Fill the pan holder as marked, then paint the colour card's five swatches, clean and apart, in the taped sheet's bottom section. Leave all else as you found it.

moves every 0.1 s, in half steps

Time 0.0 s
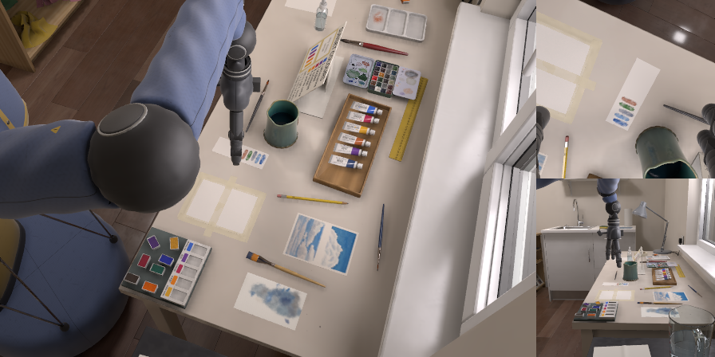C558 R494734431500600499500501600152t500408677i515590678m485590678e471615330

R497498501
B495502499
R499498502 B484506495
B470512491
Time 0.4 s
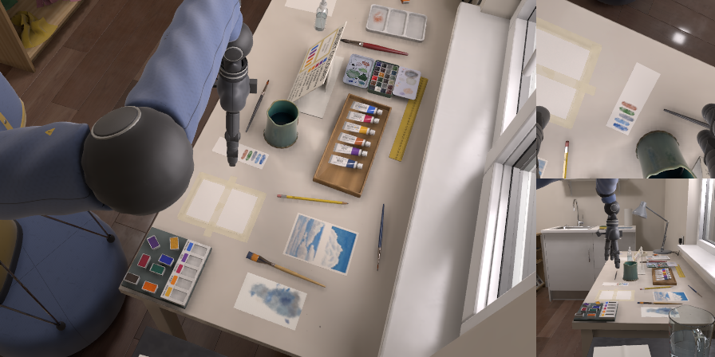C558 R491734430499600500501500600152t500408677i515590678m485590678e468615330

B459517488
B452520487
B451520487
B458518488
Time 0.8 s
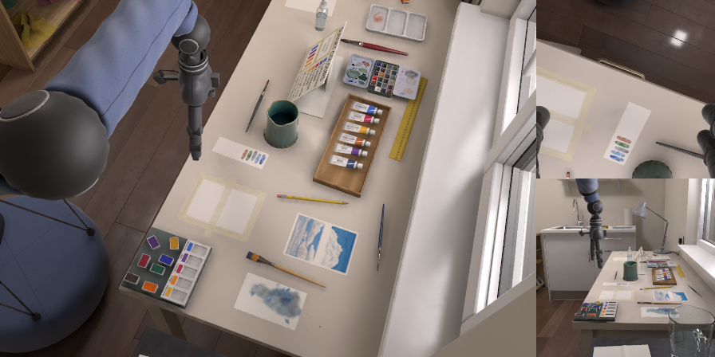C558 R470733433500600499504501600152t500408677i515590678m485590678e446615333

B469513491
B484507495
hold
hold
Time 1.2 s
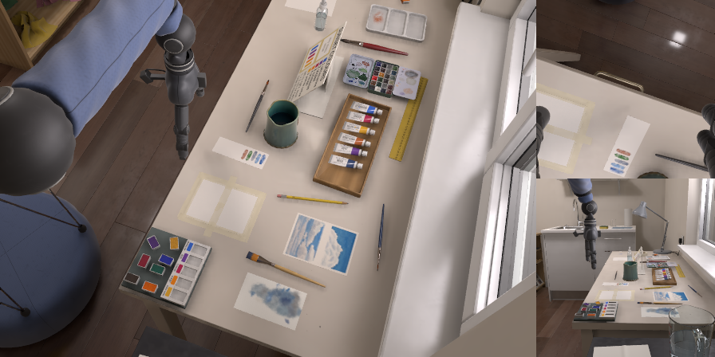C558 R466734433500600500506500600152t500408677i515590678m485590678e437615334

hold
hold
hold
hold
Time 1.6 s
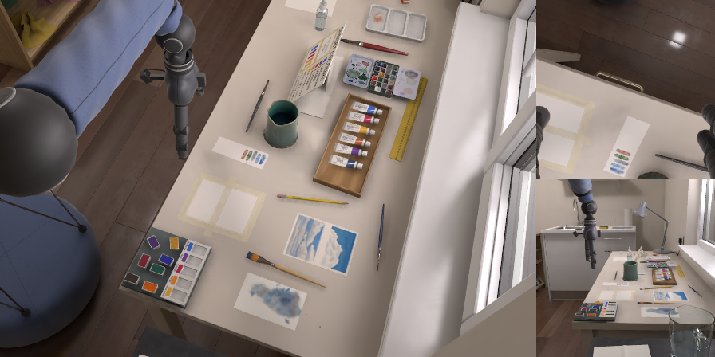C558 R465733434500600500506500600152t500408677i515590678m485590678e437615334

hold
R489488486502492496500
R477474469502482490500
R459456445505470480500
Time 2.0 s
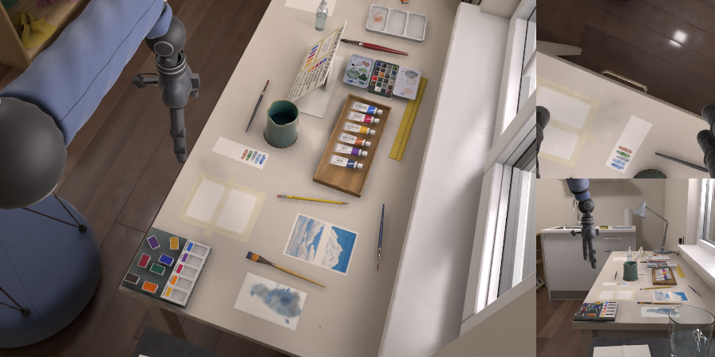C558 R462730429505600501497499600152t500408677i515590678m485590678e435613329

R447446429507458477500
R442440417507454475500e432462368
R443440415508454473500e420470360
R445442421507454475500e416484359
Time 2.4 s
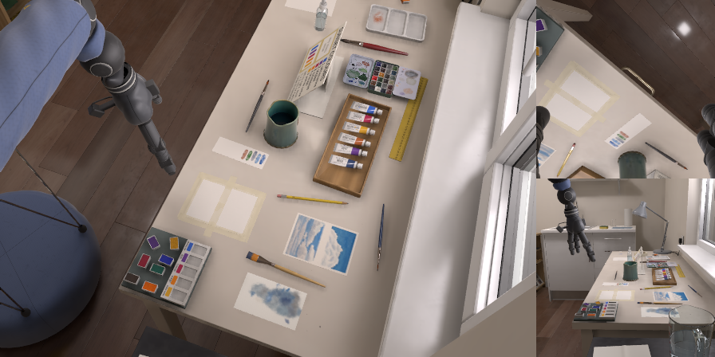C558 R451718411523597512463497593152t500408677i515590678m485590678e420604303

R451448426506458478500e416500365
R461458442506466483500e425508387
R470470459503476488500
R485482480501486494500
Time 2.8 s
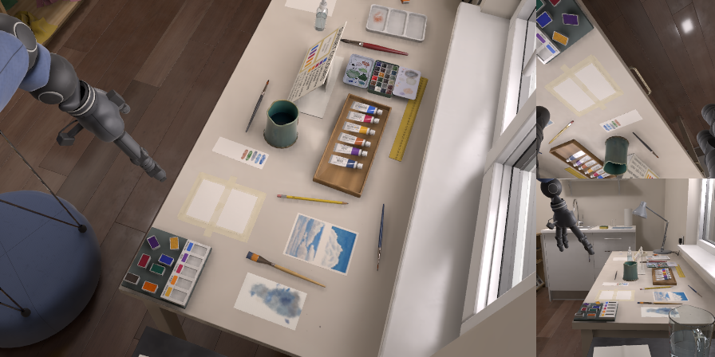C558 R444710400531593521443500582152t500408677i515590678m485590678e405604280

R494494495
R499498502500500500500
hold
hold
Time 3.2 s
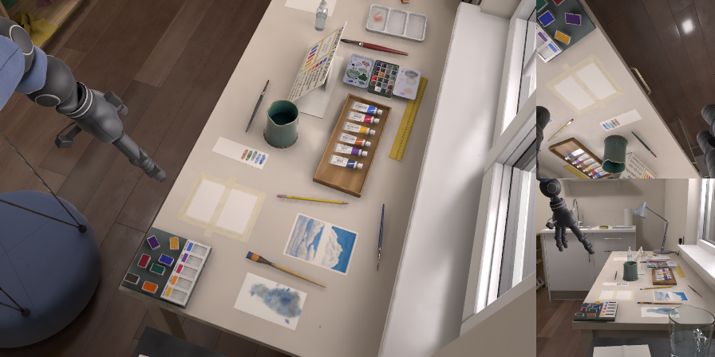C558 R444710400531593522442500581152t500408677i515590678m485590678e403605277

hold
hold
hold
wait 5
R501508485500512504500t500501500i500499500m500499500
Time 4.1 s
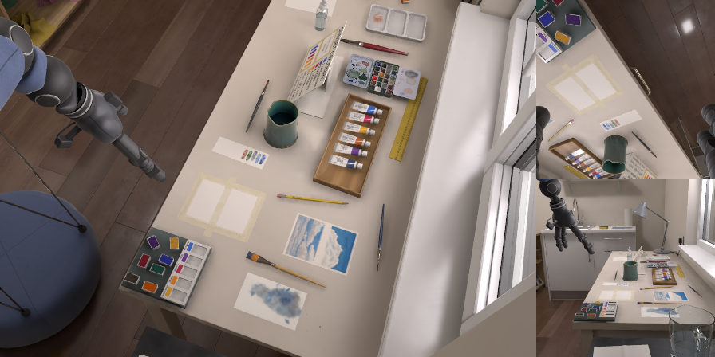C558 R443710399531593522443500582152t500408677i515590678m485590678e403605278

R506520463499526511500t500510500i500490500m500490500
R513536435498544519500t500512500i500488500m500488500
R516548415495558524500t500511499i500489499m500489499e496524480
R518558400493568528500t500508499i500490499m500490499e495528473
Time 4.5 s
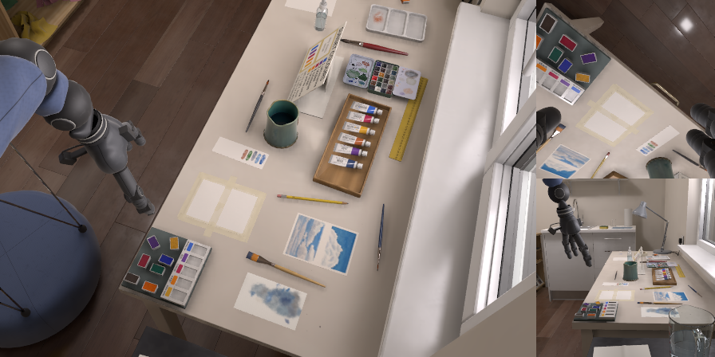C558 R446719383522597511475495597133t500421677i515577678m485577678e402609274

R519558398495570529500t500507500i500496500m500496500e495536473
R518558400495568529500t500506500i500495500m500495500e495536473
R518552405493562528500t500501502i500494501m500494501e490510484
R514538429495548520500t500497500i500498500m500498500e492498494
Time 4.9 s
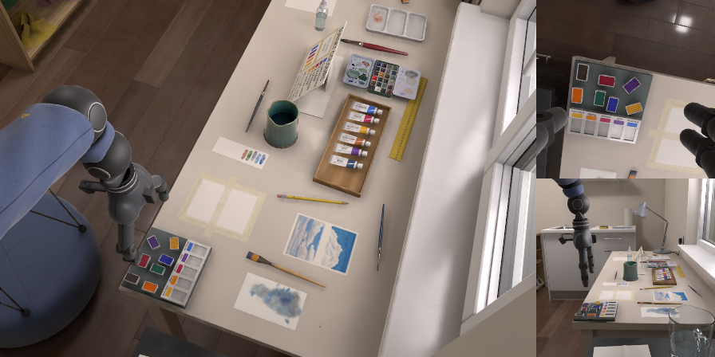C558 R450732362504600502524497597121t500426678i515570678m485570678e400614269

R510522456497532512500t500500501i500498500m500498500
R503510479497516505500t500513501i500491501m500491501
Rt500503499i500501500m500501500
hold
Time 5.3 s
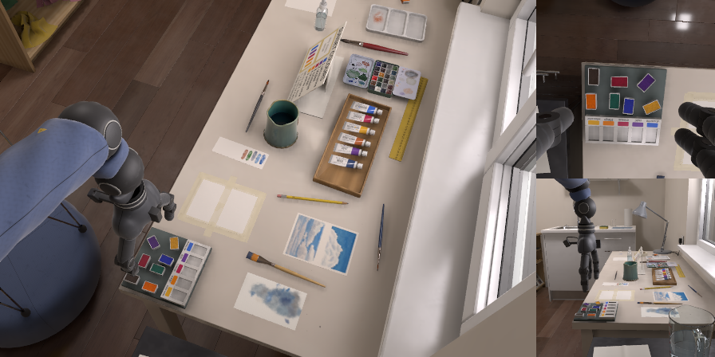C558 R451734358500600501534499594113t500432678i515567679m485567679e400615267

hold
hold
hold
R496496503
hold
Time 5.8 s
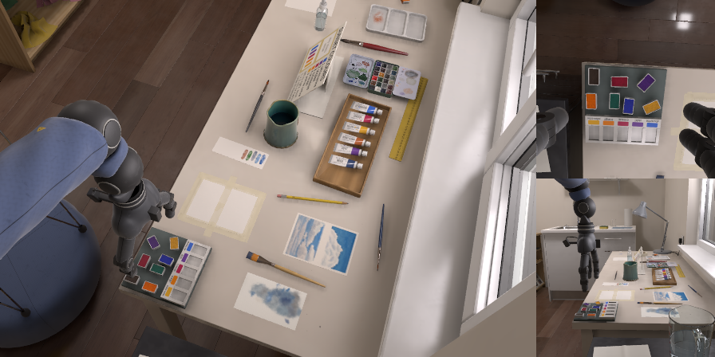C558 R450734358500600500534500594120t500428677i515570678m485570678e400615268

hold
hold
R497504507500508500500t500507500i500493500m500493500
R495510511500516500500t500512500i500489500m500489500
R496514514500518500500i500489500m500489500
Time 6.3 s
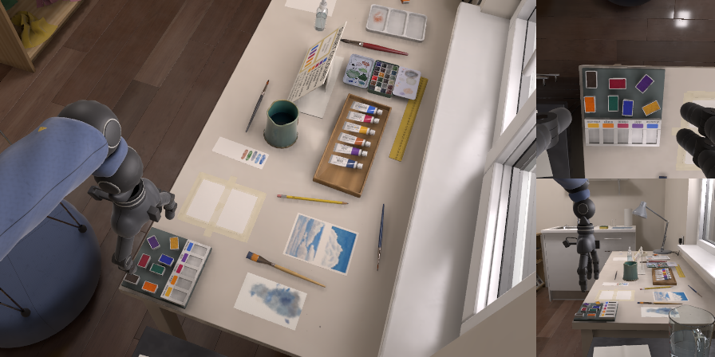C558 R450735359500600500539500592108t500434677i515565678m485565678e401616268

R496516514500520500500t500507500i500489500m500489500
R494518513500520500500t500504500i500489500m500489500
R494518513500522500500t500504500i500489500m500489500
R496516514500522500500t500506500i500488495m500488495e512510508
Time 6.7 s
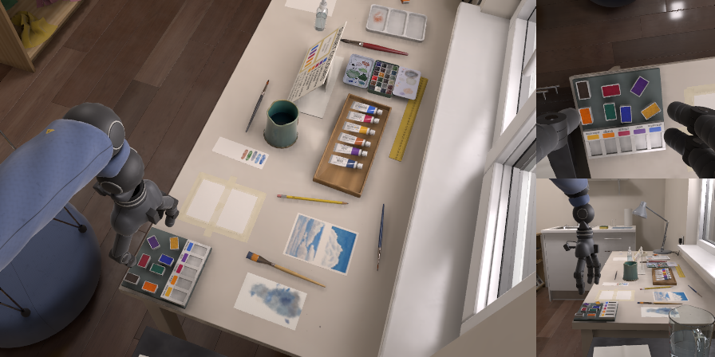C558 R450739361500600500553500585088t500441677i515551678m485551678e404618269

R496516514500520500500t500508500i500488489m500488489
R494516513500520500500t500509500i500487483m500487483
R494516513500520500500t500512493i500489487m500489487
R496516514500520500500t500512487i500490492m500490492
